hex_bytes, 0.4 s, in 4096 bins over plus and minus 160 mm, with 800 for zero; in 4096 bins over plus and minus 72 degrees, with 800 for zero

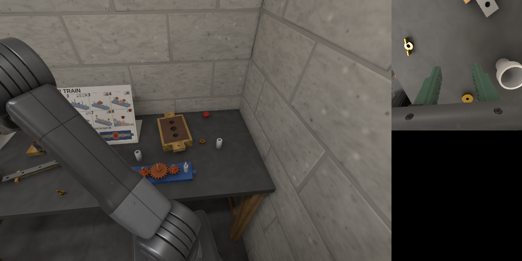R -537 571 465, 0 100 0, 8 0 100, 40. Base. Camera 705, 0 69 73, 100 0 0

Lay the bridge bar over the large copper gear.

CA37B87FC802801655A21800800800
